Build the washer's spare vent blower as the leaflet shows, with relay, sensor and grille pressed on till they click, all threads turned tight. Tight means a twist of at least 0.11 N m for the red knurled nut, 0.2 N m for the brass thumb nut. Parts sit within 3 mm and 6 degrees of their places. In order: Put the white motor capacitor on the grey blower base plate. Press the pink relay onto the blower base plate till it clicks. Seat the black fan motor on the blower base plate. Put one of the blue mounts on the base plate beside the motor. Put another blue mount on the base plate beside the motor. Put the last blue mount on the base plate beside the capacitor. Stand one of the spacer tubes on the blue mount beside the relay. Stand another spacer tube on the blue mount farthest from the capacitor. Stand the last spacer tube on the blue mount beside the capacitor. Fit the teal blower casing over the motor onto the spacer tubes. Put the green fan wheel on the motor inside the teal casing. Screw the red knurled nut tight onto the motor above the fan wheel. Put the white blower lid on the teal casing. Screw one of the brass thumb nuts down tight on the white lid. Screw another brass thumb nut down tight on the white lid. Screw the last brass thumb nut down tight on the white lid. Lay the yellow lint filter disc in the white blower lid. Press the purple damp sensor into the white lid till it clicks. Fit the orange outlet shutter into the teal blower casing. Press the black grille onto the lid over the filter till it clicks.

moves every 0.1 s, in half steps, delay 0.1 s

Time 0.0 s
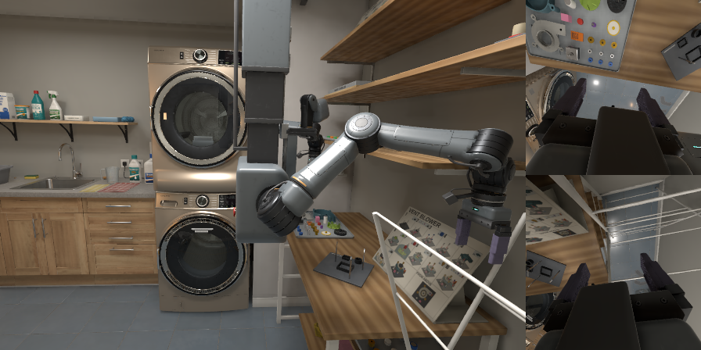C512 R640583413500600500508500400094e572509449 L566580610500600500508500400094e490504613

hold
R499490491501500497500
R497474478502500492500
R494450458501500483500
R491426439502500475500
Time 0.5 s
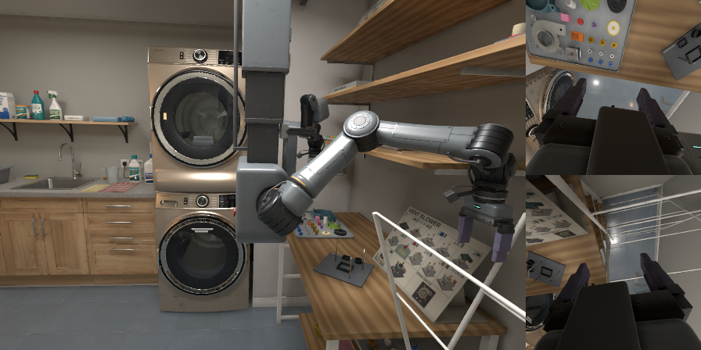C512 R639579410505600501508500400094e571508449 L566580610500600500508500400094e490504613

R489410426502500470500
R491404420502500467500e455458460
R492404422504500469500e452460452
R490408423502500470500e456466448
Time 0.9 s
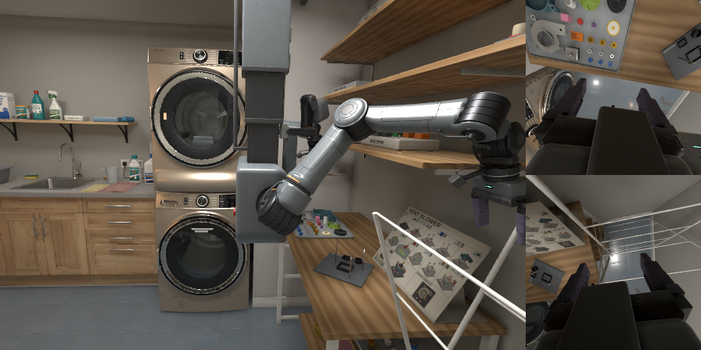C512 R637559394527596503508500400094e563500443 L566580610500600500508500400094e490504613

R493424438501500476500e465474458
R493448457502500482500
R496472476501500490500
R499490491
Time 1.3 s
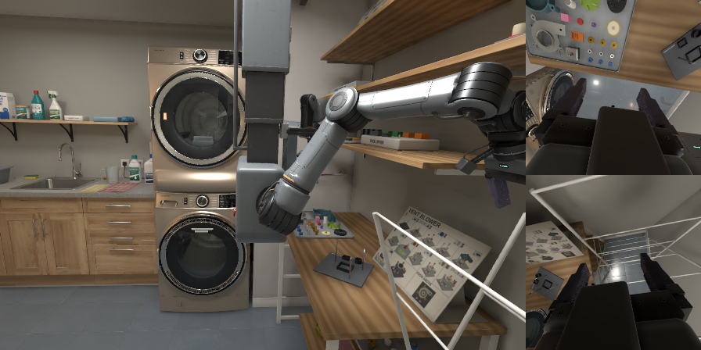C512 R635545381543590504508500400094e555494434 L566580610500600500508500400094e490504613

hold
hold
hold
B498501497
B492504489
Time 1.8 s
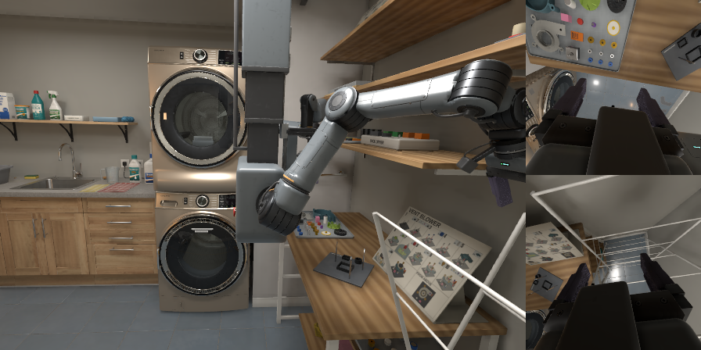C512 R635544381543590503508500400094e554494433 L566580610500600500508500400094e490504613

B484508479
B477512468
B470515459
B463519450
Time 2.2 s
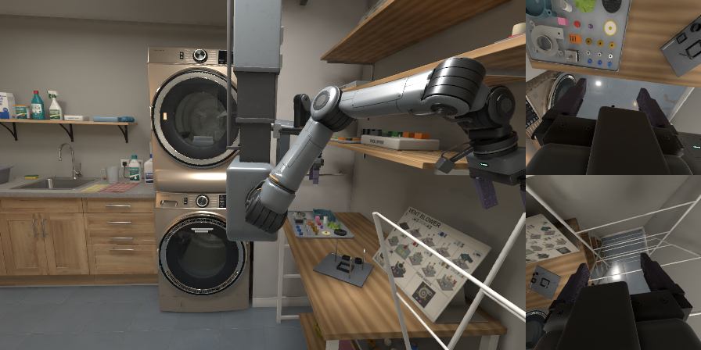C512 R618544374543590500501500400094e544494433 L567580608500600500501500400094e491504616

B458523442
B453526435
B450528429
B447529425
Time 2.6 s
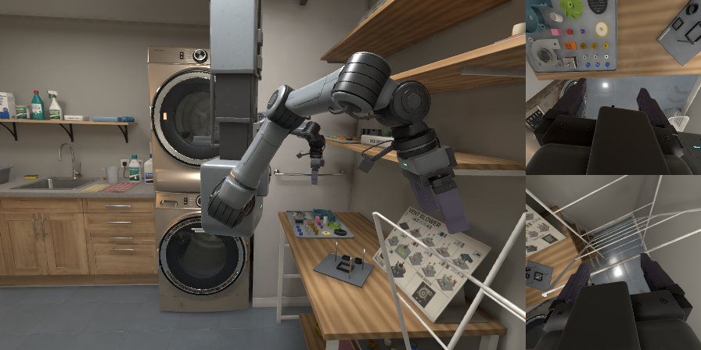C512 R567544363542590491480500402094e505494436 L566580602500600500479500402094e495504626

B445531423
B444532422
B445532422
B446530424
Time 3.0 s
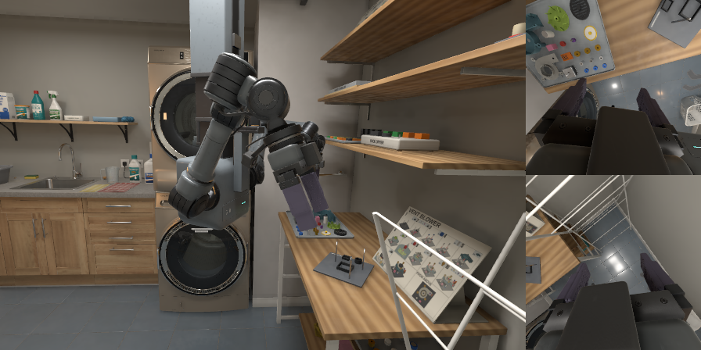C512 R516544362540590483460500408094e475494444 L565580596500600500460500409094e499504634

B448529427
B451527431
B456525437
B461522445
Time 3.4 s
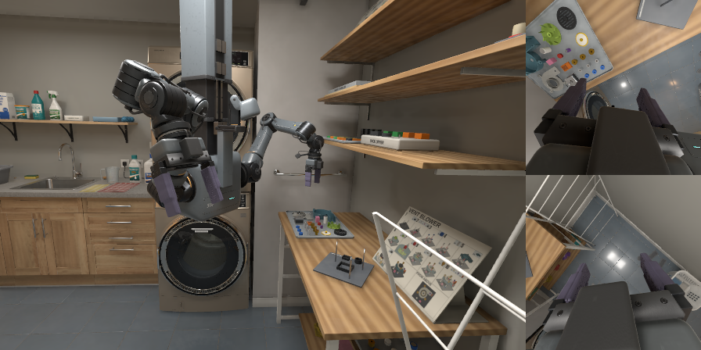C512 R464544373535590474441500419094e441494463 L562580590500600500441500420094e506504642

B466518453
B472514462
B479510471
B487506481
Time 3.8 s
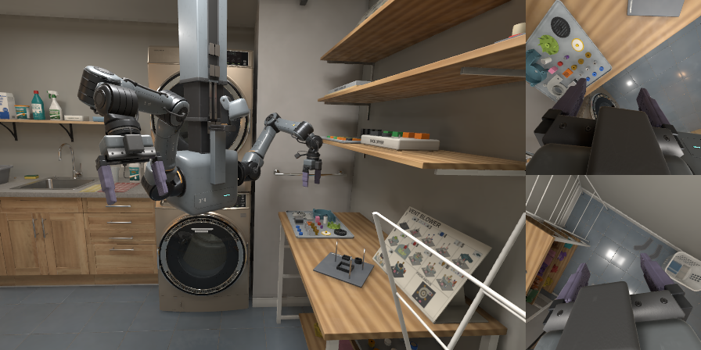C512 R433544385531590470430500428094e421494479 L560581587500600500430500428094e512504646

B495503492
hold
hold
hold
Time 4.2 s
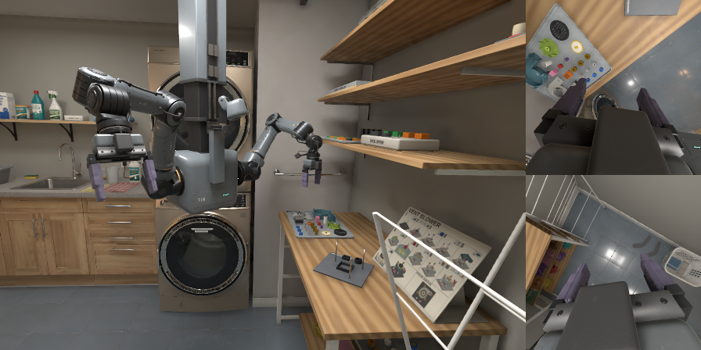C512 R429544387530590469429500430094e417494483 L560580587500600500429500430094e514504647

hold
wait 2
R500496500 L500496500
R500488500e500488500 L500488500e500488500
R500480500e500478500 L500480500e501478502
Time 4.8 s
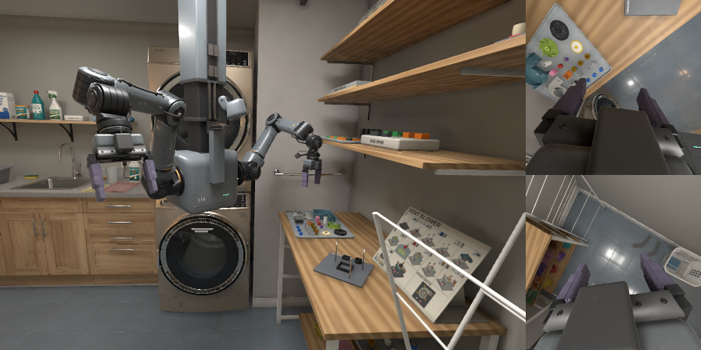C512 R429544387530590469429500430094e417494483 L560580587500600500429500430094e514504647

R500472500e503470501 L500472500e501470502
R500466500e502464499 L500466500e500464500
R500456500e500458500 L500456500e499458498
R500450500e494456499 L500450500e496456498
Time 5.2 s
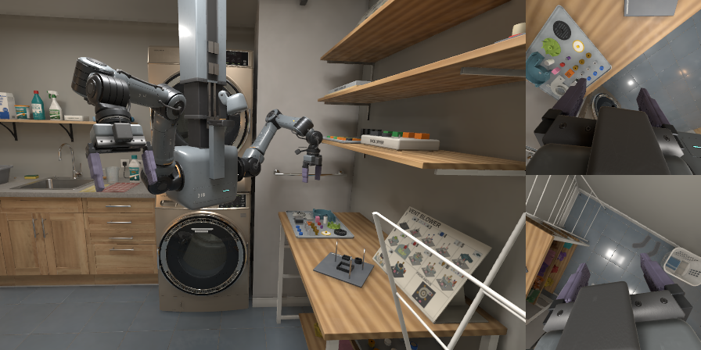C512 R428538387530590469429500430094e417487483 L560574587500600500429500430094e514498647

R500450500e494458499 L500450500e496456498
R500456500e497460499 L500456500e499458498
R500460500e500460500 L500460500e500460500
R500462500e500460500 L500460500e500460500
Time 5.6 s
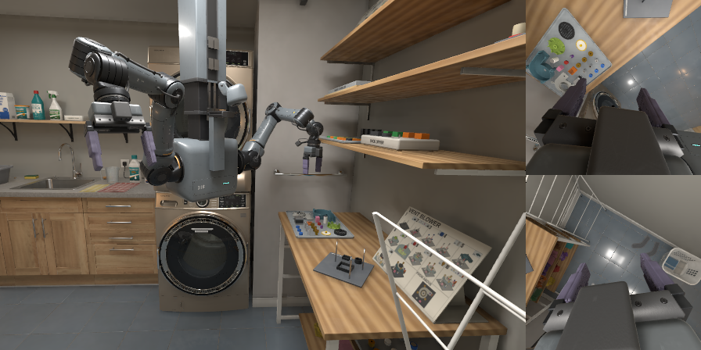C512 R429527387530590469429500430094e416478483 L560563587500600500429500430094e513488647

R500460500e500460500 L500460500e500460500
R500462500e500460500 L500462500e500460500
R500460500e500460500 L500460500e500460500
R500460500e500460500 L500460500e500460500
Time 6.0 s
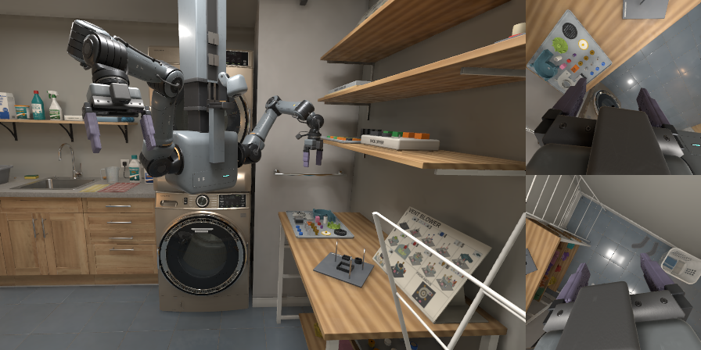C512 R429518387530590469429500430094e416469483 L560555587500600500429500430094e513479647

R500462500e502460499 L500462500e503460501
R500460500e500460500 L500460500e502460499
R500460500e500460500 L500460500e500460500
R500460500e500460500 L500460500e500460500
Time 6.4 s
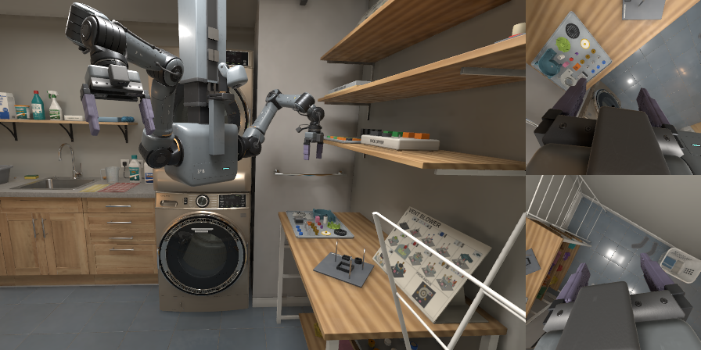C512 R429509387530590469429500430094e416460483 L560546587500600500429500430094e513470647

R500460500e500460500 L500458500e500460500
R500460500e500460500 L500460500e500460500
R500462500e502460499 L500464500e503460501
R500462500e502460499 L500462500e503460501
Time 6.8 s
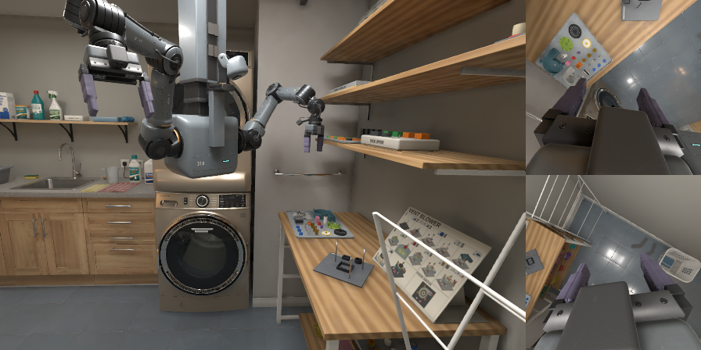C512 R429500387530590469429500430094e416451483 L560537587500600500429500430094e513461647

R500460500e500460500 L500458500e500458500
R500458500e500460500 L500458500e500458500
R500456500e498458501 L500458500e500458500
R500458500e498458501 L500458500e500458500
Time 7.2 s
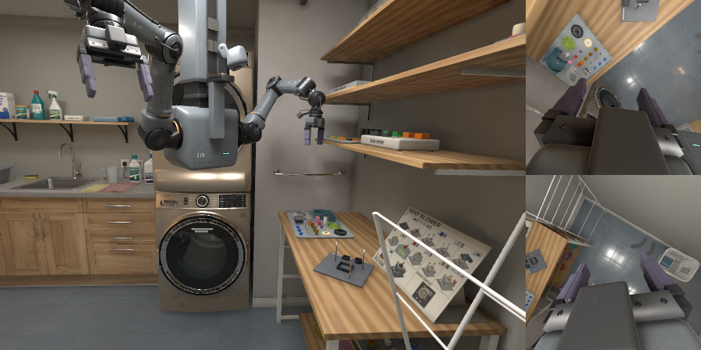C512 R429492387530590469429500430094e416442482 L560528587500600500429500430094e513452647

R500460500e500458500 L500460500e500458500
R500460500e502460499 L500460500e500458500
R500460500e500460500 L500460500e500460500
R500460500e500460500 L500460500e500460500
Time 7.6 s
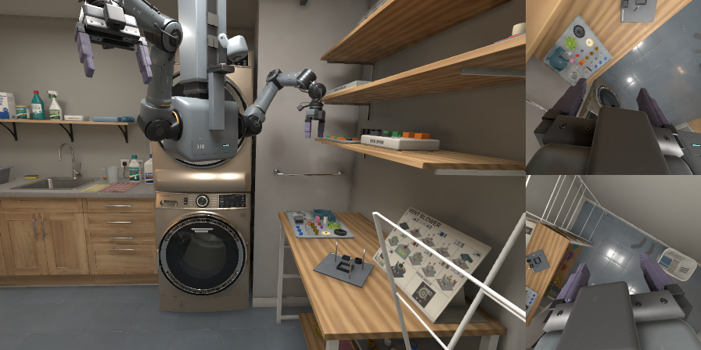C512 R429482387530590469429500430094e416433482 L560519587500600500429500430094e513443647

R500464500e503460501 L500464500e503462501
R500472500e507462500 L500472500e507464503
R500482500e506472501 L500482500e506476501
R500490500e503488501 L500490500e503488501
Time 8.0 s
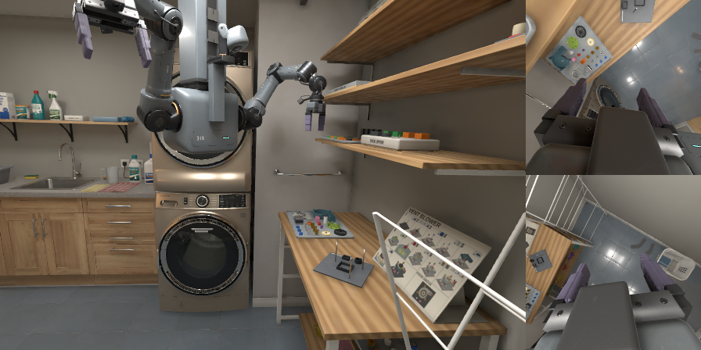C512 R429475387530590469429500430094e417425483 L560511587500600500429500430094e514435647

hold
L500498500
hold
hold
hold
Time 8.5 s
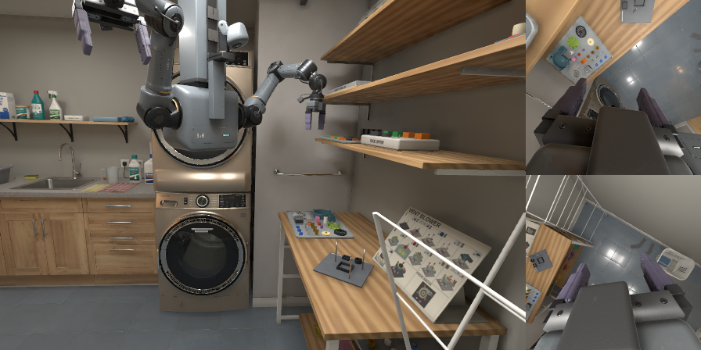C512 R429474387530590469429500430094e417423483 L560510587500600500429500430094e514433647

hold
L501502497500502500500
L503508493498506501500
L506516491497512499500e518514505
L508522487497516499500e526522507
L507528481496518501500e532526505
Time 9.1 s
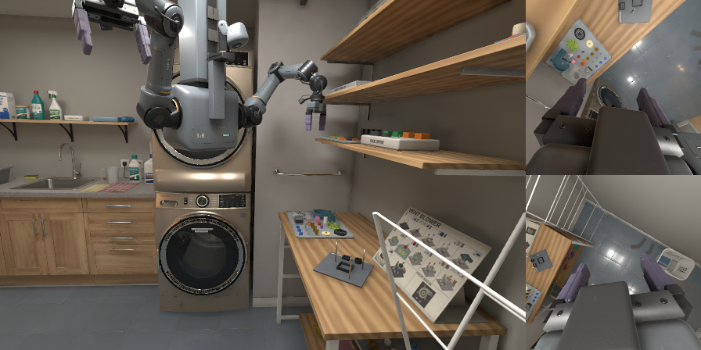C512 R429474387530590469429500430094e417423483 L561512585500600499425499433094e516435647

L509534477493522500500e536530507
L511540473492526498500e541538511
L511546469489530498500e545546511
L507550464489532498500e547554510
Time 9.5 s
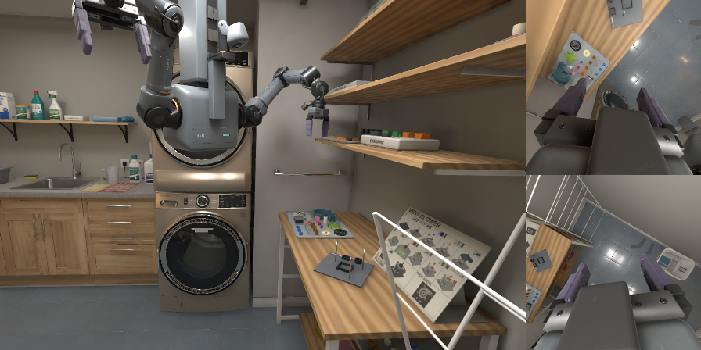C512 R429474387530590469429500430094e417423483 L563521580500600493414496449094e527444650

L505552461486532497500e550564510
L506556458483534497500e548570511
L504558455482534495500e547576513
L503558453480534492500e542586513
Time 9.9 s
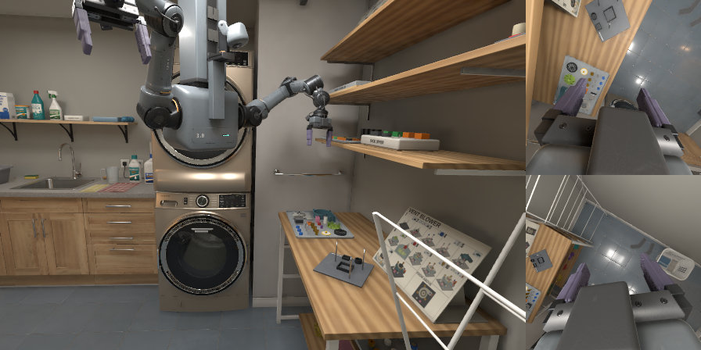C512 R429474387530590469429500430094e417423483 L564531572499599484405494470094e535455651

L500558452477532491500e536594515
L499558451477530491500e532600512
L498556453476528489500e523604513
L498554456475524488500e513608513
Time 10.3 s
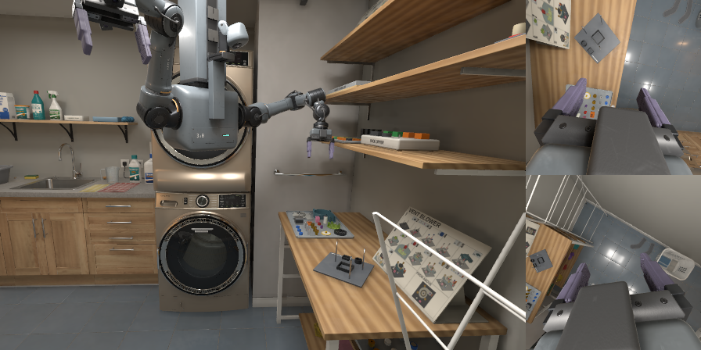C512 R429474387530590469429500430094e417423483 L564544561499595469400497496094e543475654

L497550459476520485500e508616512
Re500500500 L497548463477516484500e496618512
L500546467477514484500e485616510
L502546477480508484500e473614513
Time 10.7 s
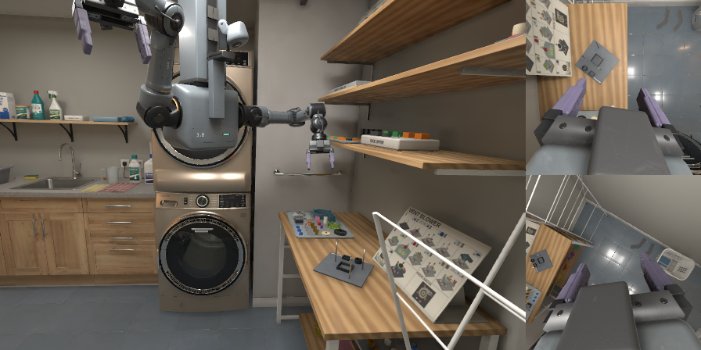C512 R429473387530590469429500430094e417423483 L564555552502588452401509511094e544499657

L505540482482504480500e464606511
L504544492485500481500e455600508
L507542500489498483500e448594508
L508542509492494484500e441588505
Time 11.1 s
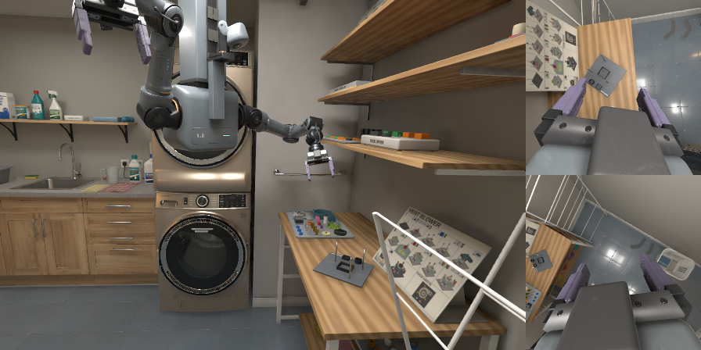C512 R429473387530590469429500430094e417423483 L565566549512579440404525513094e534528659

L508540516495492484500e437580506
L507542522497490485500e433572503
L506540527501490487500e433562503
L504538531504488488500e433554501
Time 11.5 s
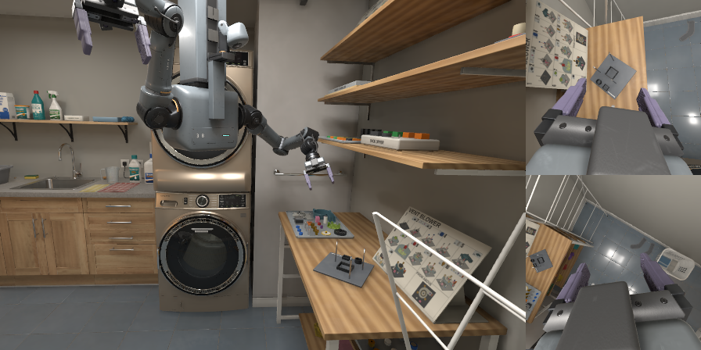C512 R429474387530590469429500430094e417423483 L567574552523575438407535507094e523540660

L503538534505488489500e435546500
L500536536506488491500e437540498
L498534537507490493500e441532498
L499530534508490495500e450526497
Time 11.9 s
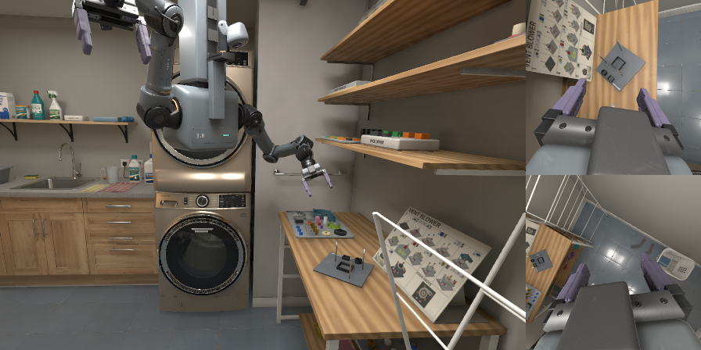C512 R429474387530590469429500430094e417423483 L567583559534575443409542501094e509551661

L498526533509492496500e457520497
L497520528508492497500e463518498
L495516522506494498500e470512498
L497514517503496498500e477508498
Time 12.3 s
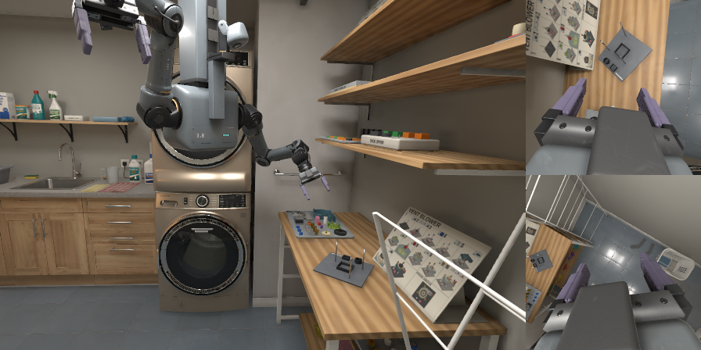C512 R429474387530590469429500430094e417423483 L567588566540577450411545498094e499556660

L499508510502498499500e486506500
hold
hold
L500500500
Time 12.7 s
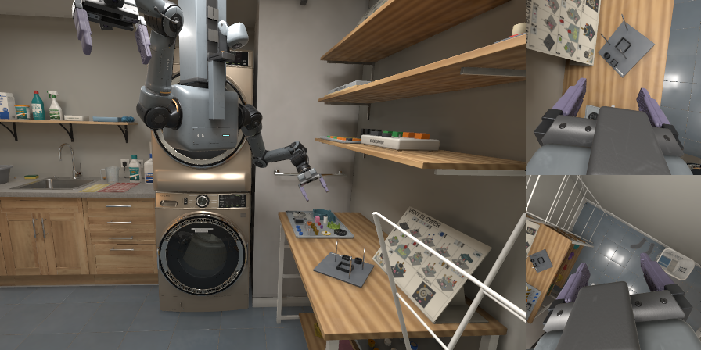C512 R429474387530590469429500430094e417423483 L566590569542577452411546497094e495557660

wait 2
L504500499500498500500
L517498501498492497500
L537494502493482493500
L557492506490472492500e475532469
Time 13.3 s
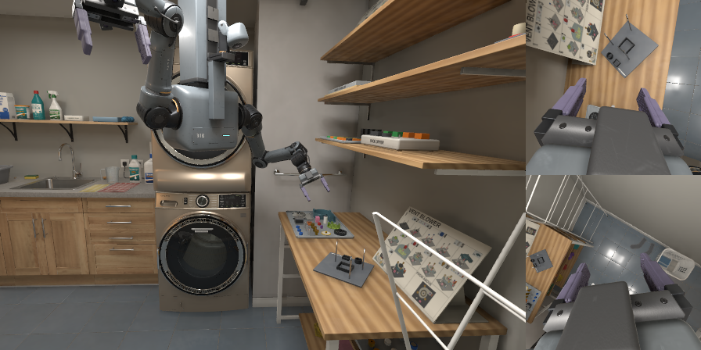C512 R429474387530590469429500430094e417423483 L570590569547575454413548490094e494559658

L575490516487460492500e469542453
L585496531486448493500e462550441
L580510548486440497500e457554430
L567528559486436504500e453554418
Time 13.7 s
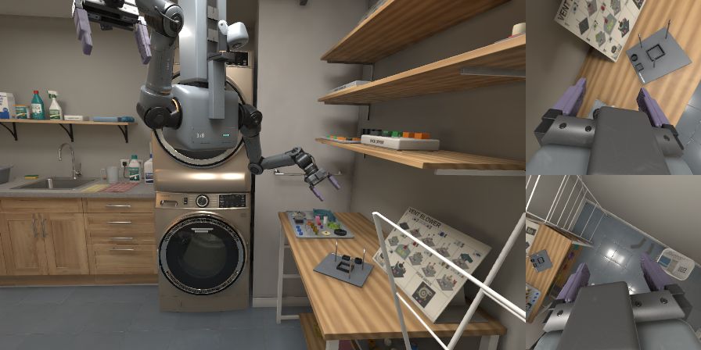C512 R429474387530590469429500430094e417423483 L585589574562569464423549460094e489566650

L545548561487434516500e454550408
L517570558486434526500e457542401
L495586554483434533500e460534402
L474594544481436536500e465524406
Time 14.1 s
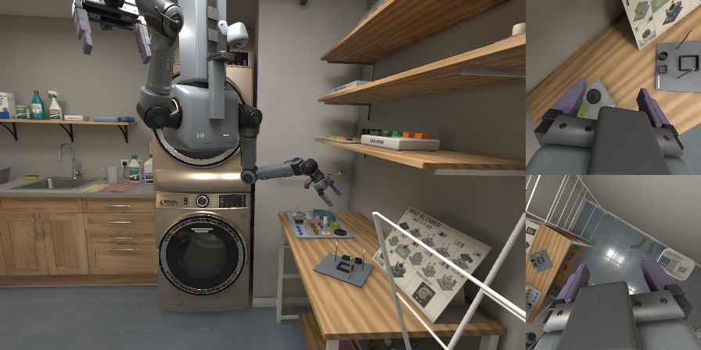C512 R429474387530590469429500430094e417423483 L593601586564576488446533423094e479577630

L456594524480442539500e471516416
L445588503480452539500e479508428
L445574493483464535500e484504443
L453554487487474528500e488500460
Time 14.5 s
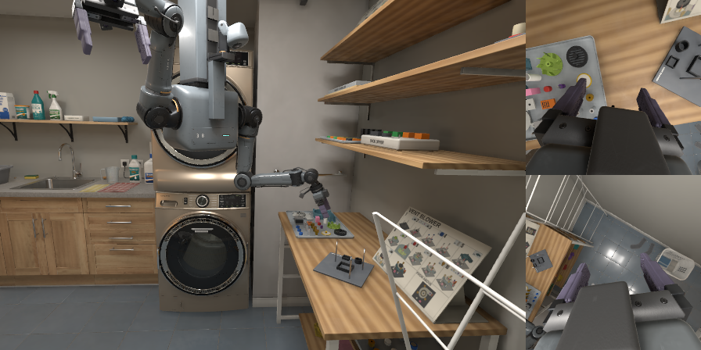C512 R429473387530590469429500430094e417423483 L583621590542591496475508404094e472581610

L469532489492484517500e491500475
L486512493e495500489
hold
L498500501
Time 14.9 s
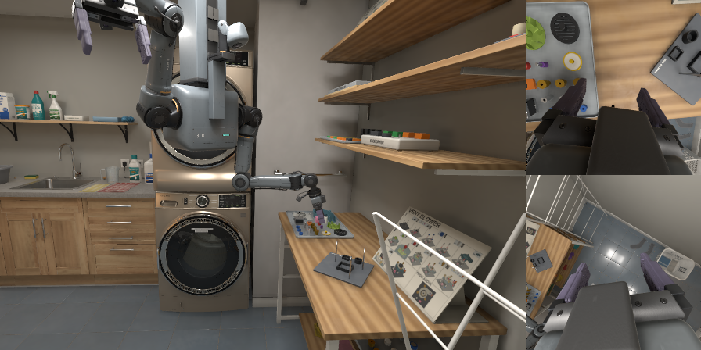C512 R429474387530590469429500430094e417423483 L578627588532595495484501401094e470581603

hold
L501500502500500500460
L505502516500498500460
L510504534499494503460
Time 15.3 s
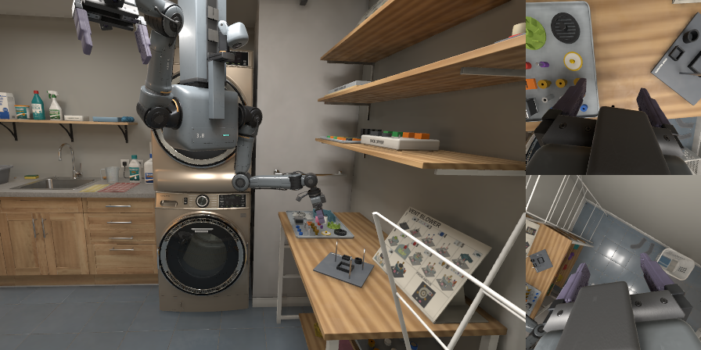C512 R429474387530590469429500430094e417423483 L578627589532595495484501401094e470581604

L520508563499476506500
L529512591499456506460
L533514612500440507462
L535514618500432507500
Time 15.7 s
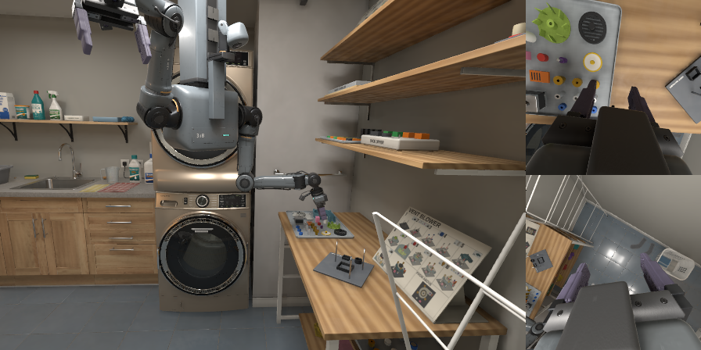C512 R429474387530590469429500430094e417423483 L583629605529596502508499400052e475582603

L537514619501428504500
L535516618501428502500
L535516618504428499500
L535514618507430496500
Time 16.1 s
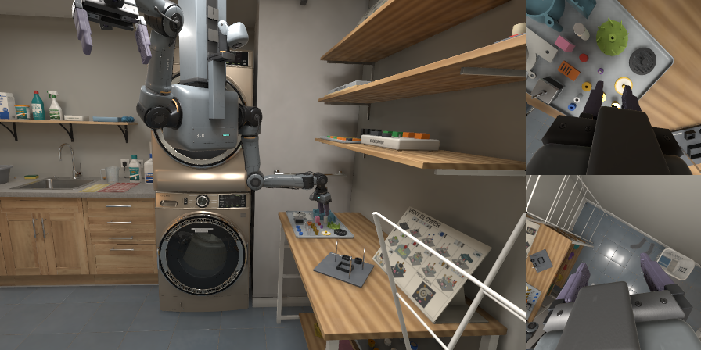C512 R429474387530590469429500430094e417423483 L591633631521597515558500419036e488581611

L534514617507436496500
L532514608506446494500
L524516580504464495500
L512524544503484498500
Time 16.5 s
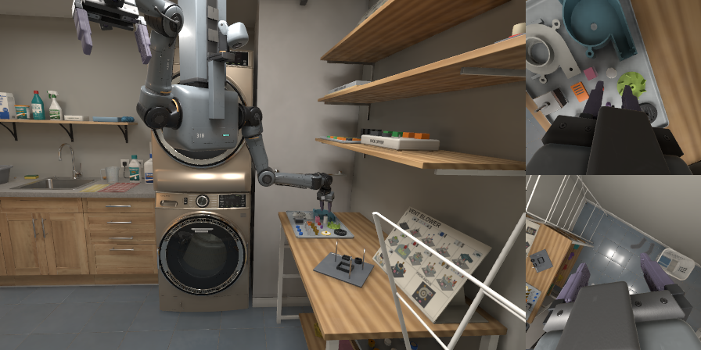C512 R429474387530590469429500430094e417423483 L598636655515595528588500453036e502577619

L505522518
hold
hold
hold
hold
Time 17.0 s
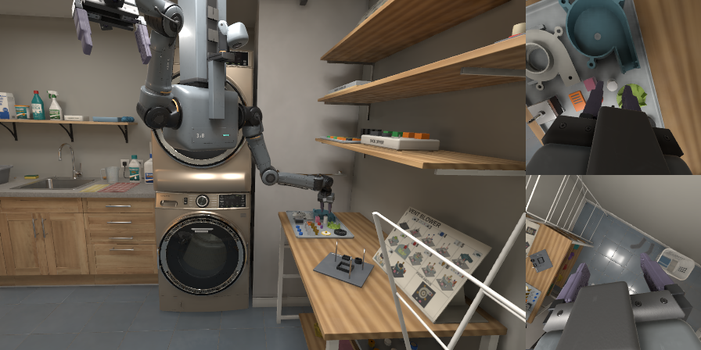C512 R429474387530590469429500430094e417423483 L599639659514595529590500456036e506575619

L500514500
L503530501
L502546499
L502550499
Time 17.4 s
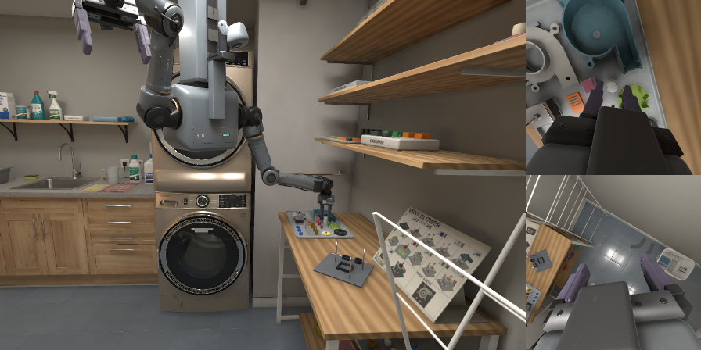C512 R429474387530590469429500430094e417423483 L599644659514595529590500456036e507575618

L499544498
L500530500
L500514500
hold
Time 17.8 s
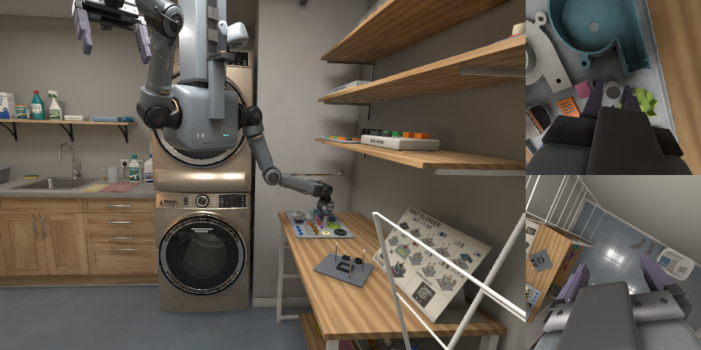C512 R429474387530590469429500430094e417423483 L599652659514595529590501456036e510575616

L500500500
hold
L500500500499500498464
hold
L500500500500500500500
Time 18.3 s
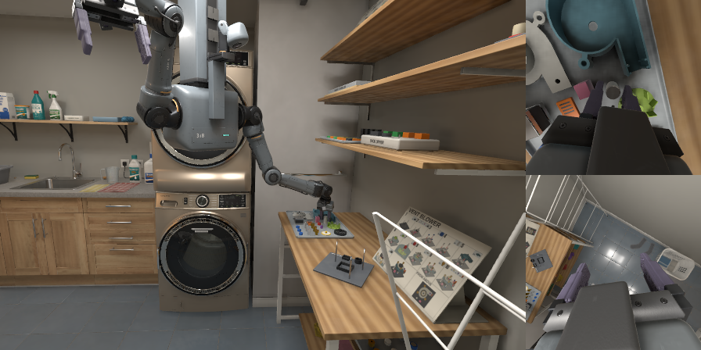C512 R429474387530590469429500430094e417423483 L599652659515595529590500456036e510575616

hold
hold
hold
L500496500
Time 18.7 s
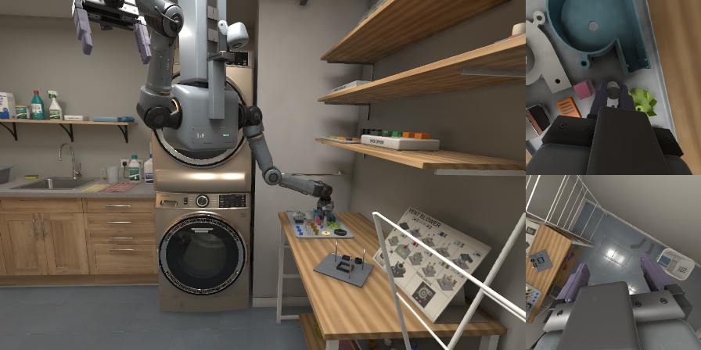C512 R429474387530590469429500430094e417423483 L599652659514595529590500456022e510575616

L499480498
L501462490
L504462462500504500500
L507472426498508501500
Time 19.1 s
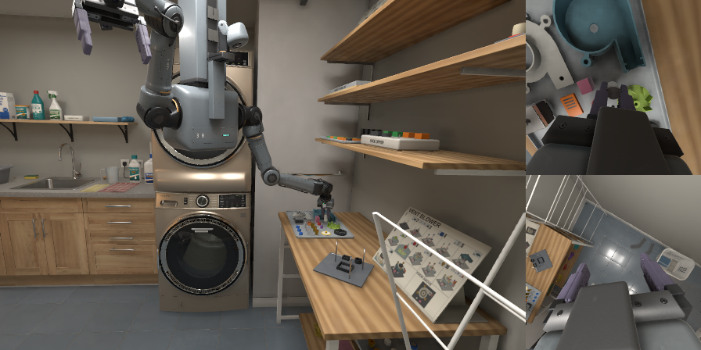C512 R429474387530590469429500430094e417423483 L599647657515595529589500455022e508575616

L506486393498518504500
L510492376498528504500
L513498370497532502500
L512498368497534502500
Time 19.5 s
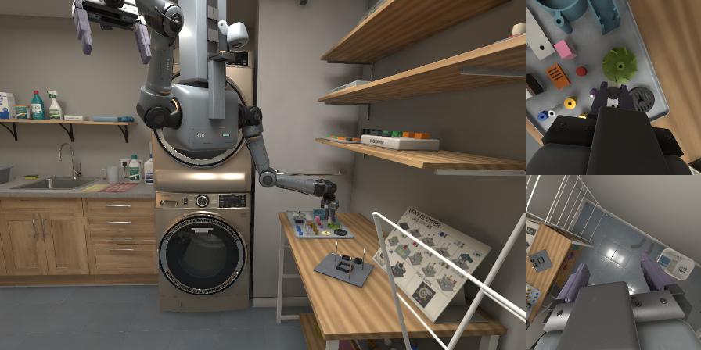C512 R429474387530590469429500430094e417423483 L601644633517595525581501442022e505577613

L513496370497536502500
L512498368497536502500
L512498368497536499500
L513496370499536498500
